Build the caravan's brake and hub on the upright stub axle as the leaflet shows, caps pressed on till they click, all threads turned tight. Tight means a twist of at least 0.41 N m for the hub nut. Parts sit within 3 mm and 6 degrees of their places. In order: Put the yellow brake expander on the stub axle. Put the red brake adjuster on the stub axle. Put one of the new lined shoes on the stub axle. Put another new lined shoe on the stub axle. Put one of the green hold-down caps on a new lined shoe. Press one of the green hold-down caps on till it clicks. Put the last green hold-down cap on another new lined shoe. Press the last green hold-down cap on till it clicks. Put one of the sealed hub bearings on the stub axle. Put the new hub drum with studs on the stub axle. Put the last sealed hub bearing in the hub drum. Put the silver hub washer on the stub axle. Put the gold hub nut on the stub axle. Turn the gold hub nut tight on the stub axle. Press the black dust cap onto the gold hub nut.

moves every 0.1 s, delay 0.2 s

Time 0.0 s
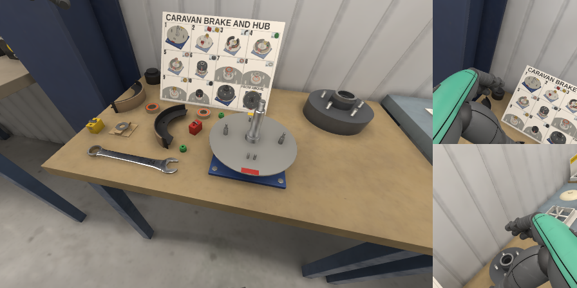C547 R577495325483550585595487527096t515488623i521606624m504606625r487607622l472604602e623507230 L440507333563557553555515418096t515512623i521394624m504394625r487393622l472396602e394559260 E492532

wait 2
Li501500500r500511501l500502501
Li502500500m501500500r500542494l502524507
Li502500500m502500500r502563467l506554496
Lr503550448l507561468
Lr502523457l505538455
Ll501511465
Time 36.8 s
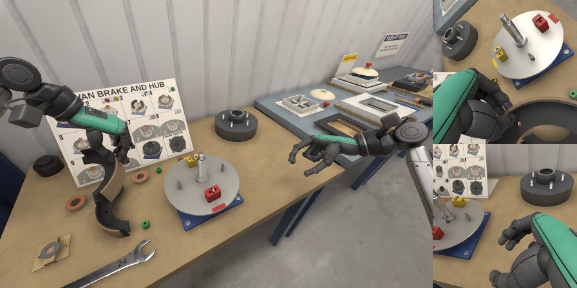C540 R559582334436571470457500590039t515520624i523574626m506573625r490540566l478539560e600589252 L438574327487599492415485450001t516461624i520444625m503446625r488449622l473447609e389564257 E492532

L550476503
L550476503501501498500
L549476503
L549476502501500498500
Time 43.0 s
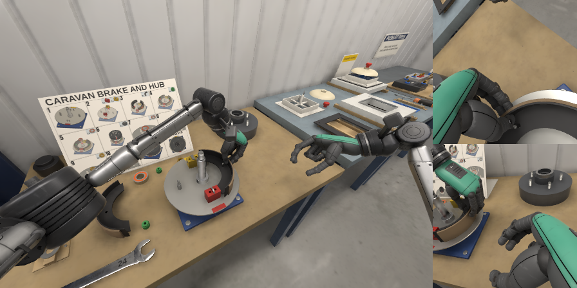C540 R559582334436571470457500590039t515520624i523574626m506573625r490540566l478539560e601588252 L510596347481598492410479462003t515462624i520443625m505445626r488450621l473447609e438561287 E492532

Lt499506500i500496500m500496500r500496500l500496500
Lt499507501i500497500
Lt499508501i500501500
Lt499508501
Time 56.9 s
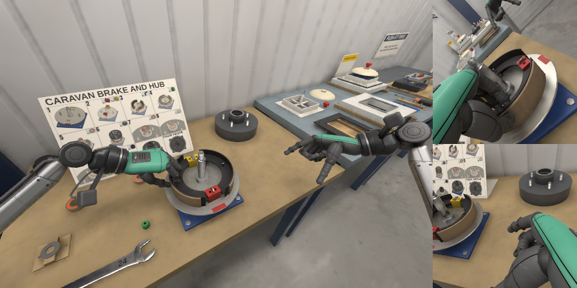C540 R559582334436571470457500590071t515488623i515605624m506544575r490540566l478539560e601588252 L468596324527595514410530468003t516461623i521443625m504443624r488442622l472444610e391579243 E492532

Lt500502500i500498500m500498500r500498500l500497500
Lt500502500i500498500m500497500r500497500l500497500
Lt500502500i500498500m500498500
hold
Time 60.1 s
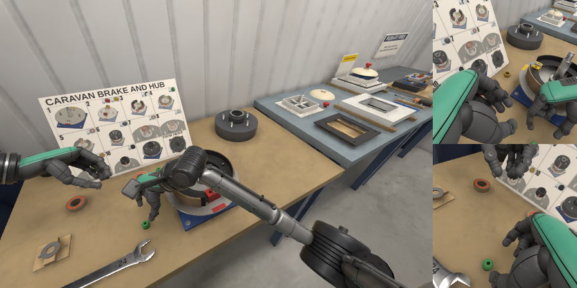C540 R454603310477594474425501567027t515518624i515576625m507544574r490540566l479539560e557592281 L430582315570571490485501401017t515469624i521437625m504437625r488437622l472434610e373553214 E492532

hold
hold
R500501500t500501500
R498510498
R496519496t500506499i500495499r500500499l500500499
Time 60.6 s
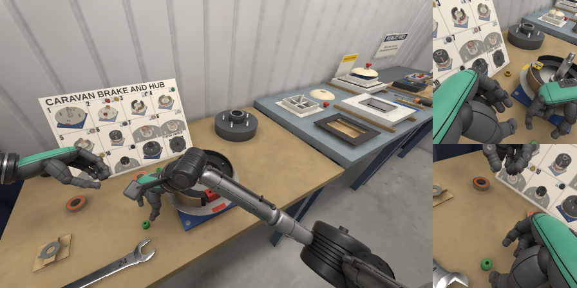C540 R454604310477594474425500567027t515518624i515576625m507544574r490540566l479539560e557592281 L430582315570571490485500401017t515469624i521437625m504437625r488437622l472434610e373553214 E492532

R495522495t500502500i500498500r500500499l500499500
R495521495t500504500i500496500r500501500l500499500
R496519495i500497501r500500501l500500501
R497516495t500501500i500499500l500501500
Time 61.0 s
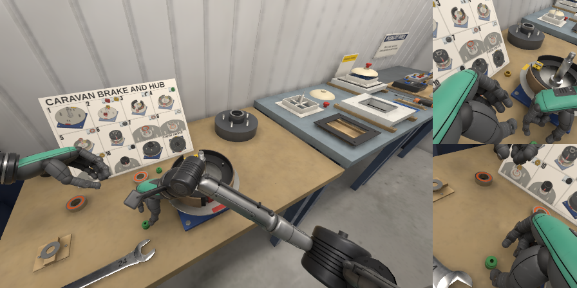C540 R452610309477594474425501567021t515522624i515573625m507544574r490540566l479539559e557594279 L430582315570571490485500401017t515469624i521437625m504437625r488437622l472434610e373553214 E492532

R498509497t500507499i500493499m500500499r500500499l500501499
Rt500501500i500498500m500500501r500500499l501500500
Rt500505499i500495499m499500500l500500499
Rt501510498i502489498m500500497r500500497l500500498
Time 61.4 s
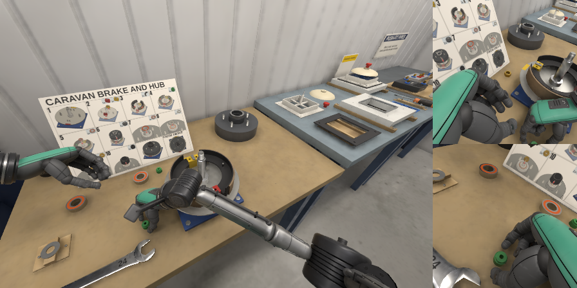C540 R451617307477594474425500567015t515526624i515568625m507544573r490540566l478539559e557595277 L430582315570571490485500401017t515469624i521437625m504437625r488437622l472434610e373553214 E492532

Rt501514496i502486496l501500497
Rt501513496i502487496m500500497r500500497l501501497
Rm500500497r500500497
Rt500511497i501489497m500500497l500500498
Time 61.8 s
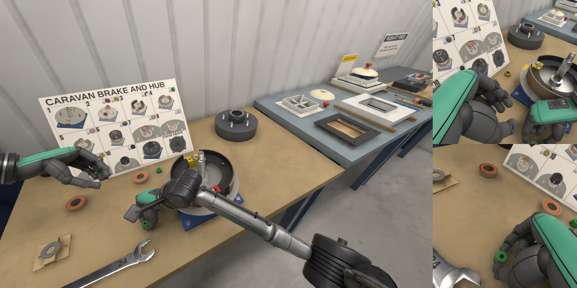C540 R451617307477594474425500567007t516531623i516562624m506543571r490540563l479539557e557595276 L430582315570571490485500401017t515469624i521437625m504437625r488437622l472434610e373553214 E492532

Ri501488497m500500497r500500497l500500498
Rt501512497m500500497l500500498
Rt501513496i502487496m500500497r500501497l500501498
hold
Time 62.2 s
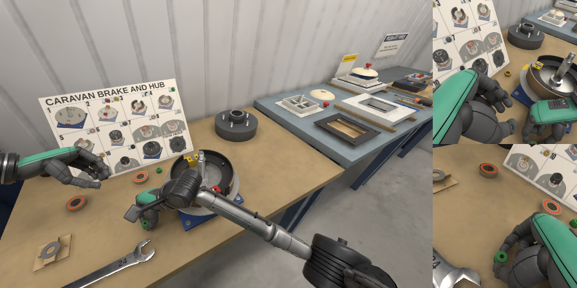C540 R451617307477594474425500567006t515532623i516562624m506544568r490540560l479540555e557595276 L430582315570571490485500401017t515469624i521437625m504437625r488437622l472434610e373553214 E492532

Rt501514496i502486495m500501498l500501498
Rm500501498r500501498 Lt500505501i500494502m500503497r500501499
Lt499518503i498480503m501514485r501511492l502506498
Lt500532501i496466500m501520467r502523474l506520487
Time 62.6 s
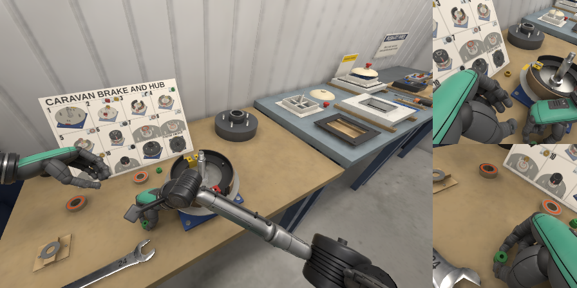C540 R451617307477594474425500567006t515532623i516561624m507544565r490541558l478541552e557595277 L430582315570571490485500401017t515469624i521437625m504437625r488437622l472434610e373553214 E492532

Rr499502499l500501499 Lt501536498i495466497m501512460r502521458l508527469
Lt501526496i496477495m501505470r502511459l505519458
Li498490497l501505468
Lm501501494r500498488
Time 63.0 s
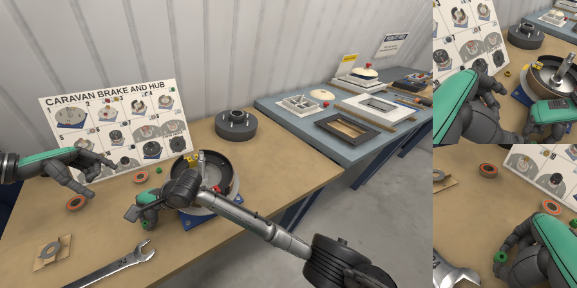C540 R451617307477594474425500567006t515532623i516561624m507545563r490542556l478542551e557595277 L430582315570571490485500401053t515499626i517404627m505457592r490460595l478455595e373553214 E492532

Lm500500495l500500496
Lr500499496l500500496
R500492500 Lt500490501i500512502r500500498
R500477501 Lt500484501i500517502
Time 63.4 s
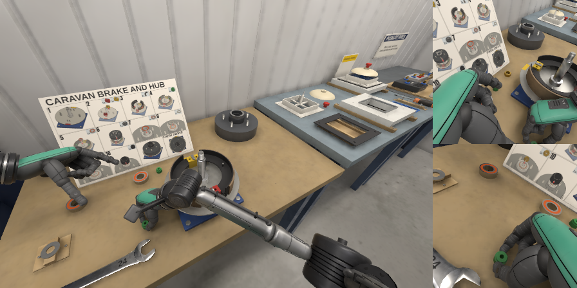C540 R451617307477594474425500567006t515532623i516561624m507545563r490543555l478542550e557595277 L430582315570571490485500401071t515512623i515394624m506457575r490460568l479461563e373553214 E492532

R503463503501501500500 L502503505500497501500t500485501i500516501
R507453505 L505509514499492504500t500487500i500512500
R511450507500502500500 L508513521498488507500t500487500i500512500
R513448509e499483520 L510515525498486509500t500497500i500501500
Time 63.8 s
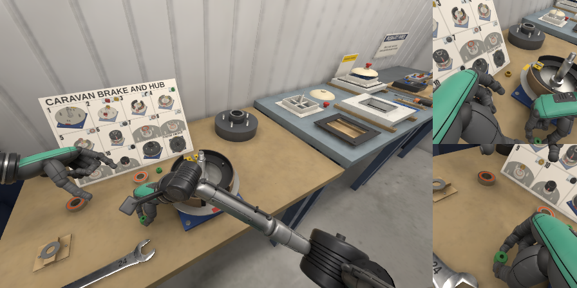C540 R451609308477594475426500567006t515532623i516561624m507545563r490543555l478542550e556594279 L430583316570571491487500401049t515498624i516410626m506457574r490460566l479461560e373553214 E492532

R513448509500502500500e504474527 L511516527498485509500t500491500i500507500m500500499r500500499l500500499
R513448510500502500500e504472527 L511516528498485509500t500499500i500502500m500499500r499500500l501500500
R517451512499503500500e502476521 L511517528498484510500t500497500i500505500l501500500
R523456516499504500500 L511517528498484510500t500497500i500503500m500500501r500500501l500500501
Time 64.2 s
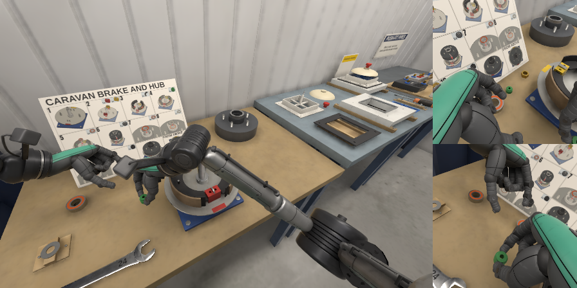C540 R457584312476594476428499570006t515532623i516561624m507545563r490543555l478542550e557583291 L434590328561580502508496400033t515486624i515420626m506457574r490460565l479461559e376560225 E492532

R531465521500505500500 L511516528499484510500t500491499i500510499m500500499r500500499l500500499
R538477525500506500500 L511517528499485509500t500499500i500501500m501500500r501500500l500501500
R542488529500507500500 L511517528498485509500t500497500i500503500r500499500l500500499
R544496530500508500500 L511517527498484510500t500502500i500497500m500500501r500500501l500500501
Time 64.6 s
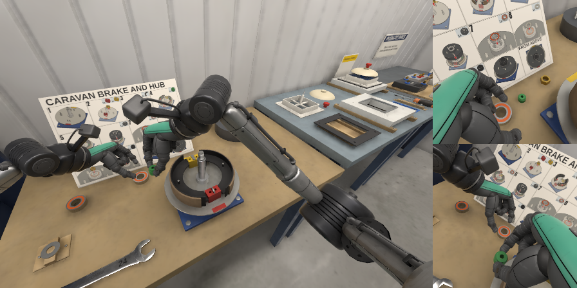C540 R466568318475594477432499573006t515532623i516561624m507545563r490543555l478542550e559577295 L437597338549586511528496404026t515482624i516425625m506456574r490460566l479461560e381569235 E492532

R545503530500508499500 L511516525498485509500
R544508530500508499500 L509514521498488507500
R541515528500507500500 L506509514499492505500
R538525525501506500500 L502504506500496503500
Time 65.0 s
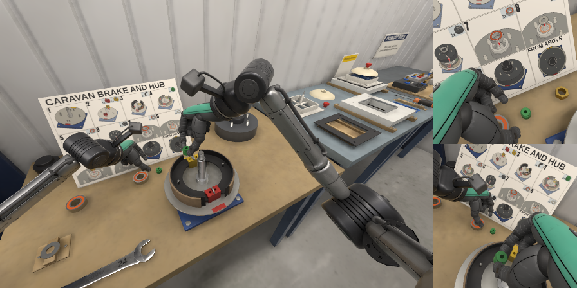C540 R484565330472594480441499581006t515532623i516561624m507545563r490543555l478542550e571576293 L441604350535592517548498412026t515481624i516426625m506456574r490460566l479461560e392577249 E492532

R532533521501506499500
R526536517501505499500
R518534512500503500500
R510530506500502500500
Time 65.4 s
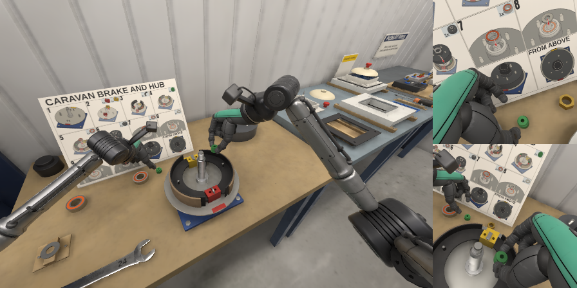C540 R501577343470594484450499586006t515532623i516561624m507545563r490543555l478542550e584580284 L442606354529594519555500416026t515482624i516425625m506456574r490460566l479461560e397579253 E492532

R503521502
R500510500
hold
hold
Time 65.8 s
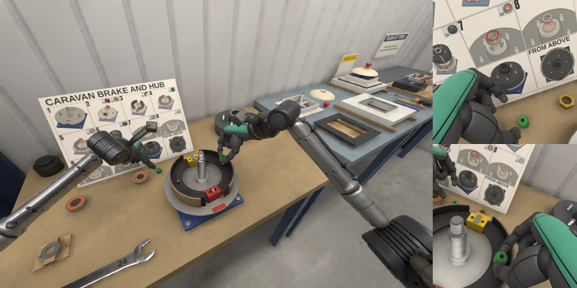C540 R505587345470594484451499587006t515532623i516561624m507545563r490543555l478542550e586583280 L442606354529594519555500416026t515482624i516425625m506456574r490460566l479461560e397579253 E492532

hold
hold
R500499500
hold
R500499500
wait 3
R500500500
R501503500500500501500
R501505500
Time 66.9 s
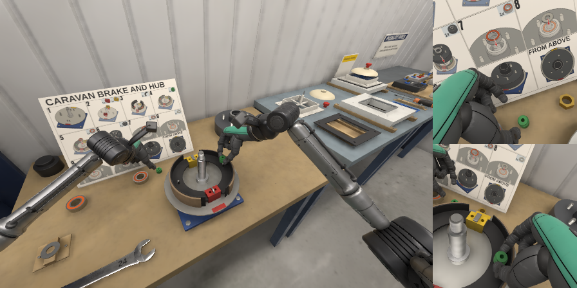C540 R505588346470594485452499587006t515532623i516561624m507545563r490543555l478542550e586583280 L442606354529594519555500416026t515482624i516425625m506456574r490460566l479461560e397579253 E492532

R502505500499500501500
R501505499
R501505499
R500505500
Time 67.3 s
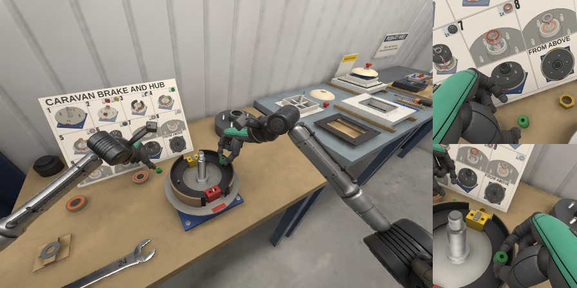C540 R505590346469594484451499587006t515532623i516561624m507545563r490543555l478542550e587584279 L442606354529594519555500416026t515482624i516425625m506456574r490460566l479461560e397579253 E492532

R500505500
R500505500
R500505500
R500505499
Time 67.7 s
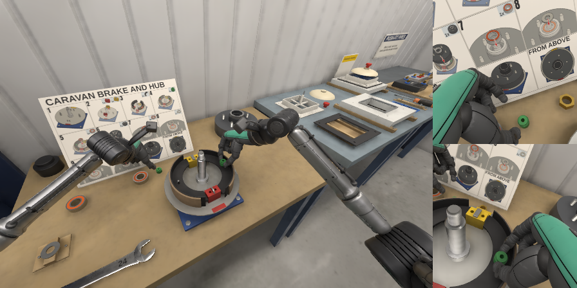C540 R505592346469594484451499587006t515532623i516561624m507545563r490543555l478542550e587584278 L442606354529594519555500416026t515482624i516425625m506456574r490460566l479461560e397579253 E492532

R500505499
R500504500
hold
hold
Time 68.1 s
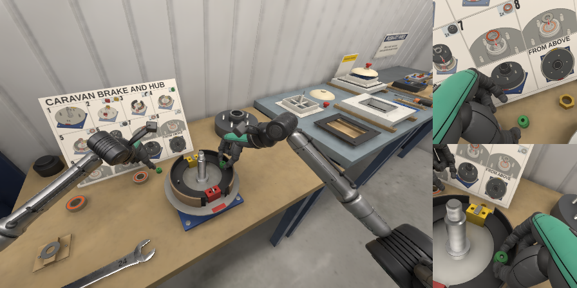C540 R505594346469594484452499587006t515532623i516561624m507545563r490543555l478542550e587585277 L442606354529594519555500416026t515482624i516425625m506456574r490460566l479461560e397579253 E492532

R500501500t500511497i501490497
R500500500t500504499i501496499
Rt500499500i500501500
R500500500t500499500i500501500
Rt500499500i500501500
R500498500500499500500
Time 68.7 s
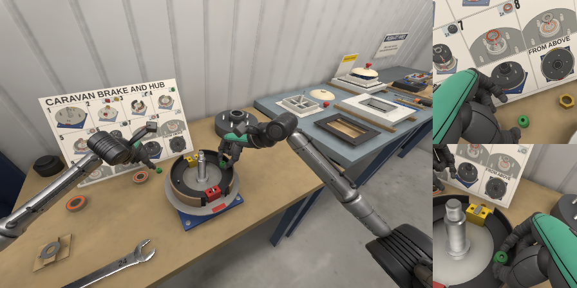C540 R505594346469594484452499587009t516530624i516563625m507545563r490543555l478542550e587585277 L442606354529594519555500416026t515482624i516425625m506456574r490460566l479461560e397579253 E492532

R499491500500492500500
R498485502500485501500
R492488508500481501500
R486496514500482501500
R488503510500489500500 L500500500
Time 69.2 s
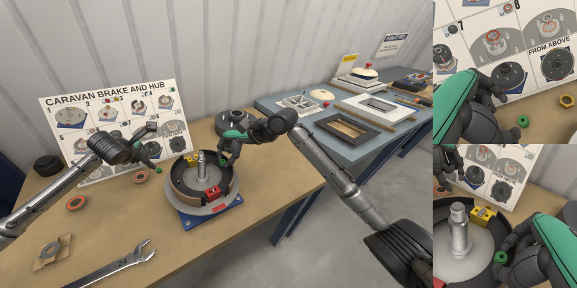C540 R505591346471594480442499582009t516530624i516564625m507545563r490543555l478542550e586583280 L442606354529594519555500416026t515482624i516425625m506456574r490460566l479461560e397579253 E492532

R495506504
R500507500
R501508499
R501509499t500499500
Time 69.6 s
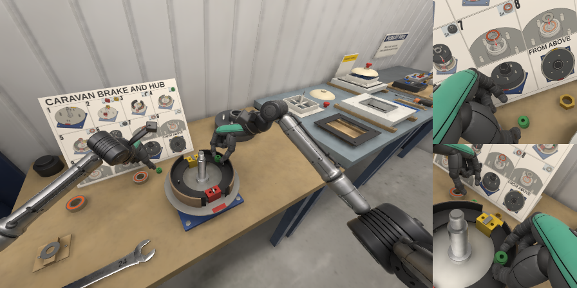C540 R501591350474594476429499571009t516530624i516564625m507545563r490543555l478542550e581581285 L442606354529594519555500416026t515482624i516425625m506456574r490460566l479461560e397579253 E492532

R500510499500500500500
R501508499t498495501
Rt497494501
Rt496493502i500497499
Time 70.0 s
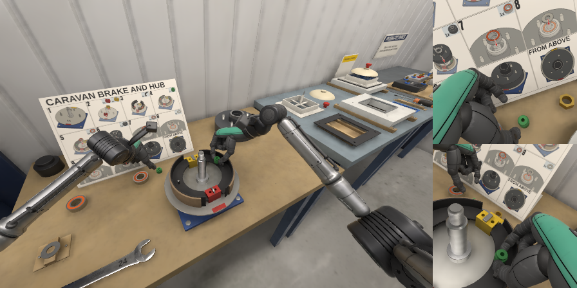C540 R501594350474593476429498571006t518534622i515566625m507545563r490543555l478542550e581582285 L442606354529594519555500416026t515482624i516425625m506456574r490460566l479461560e397579253 E492532

Rt495492502
R502501499t495490502i500496499
R504489502i501496499
R507476506t494489502i501495499
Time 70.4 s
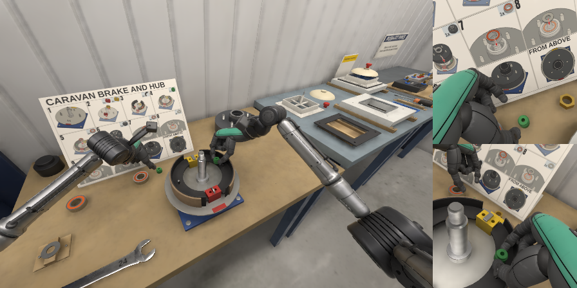C540 R501594350474593476429498571006t518535622i515566625m507545563r490543555l478542550e581582285 L442606354529594519555500416026t515482624i516425625m506456574r490460566l479461560e397579253 E492532

R508470507t495491501i501496499
R506474505t501499500i500501500m500500503r500498504l501498503
R503485503t502502500i499504501m500499504l500499503
Ri499505501m500499508r500498507l501498506
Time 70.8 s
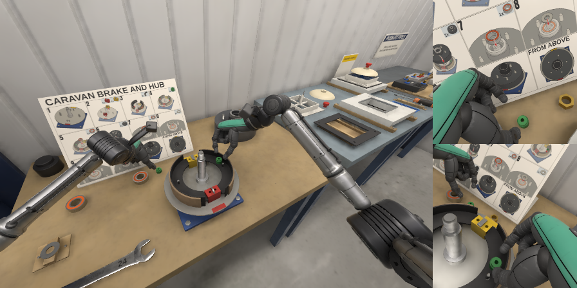C540 R503586352474593476429499571014t512524624i516561624m507545563r490543555l478542550e580579287 L442606354529594519555500416026t515482624i516425625m506456574r490460566l479461560e396579253 E492532

Rt501502500r500500504l500499503
Ri500502501r500500504
R500500499501499500500t501498500i500503500m500500502l500500502
R498502499503496498500i500503500m500500502r500500502
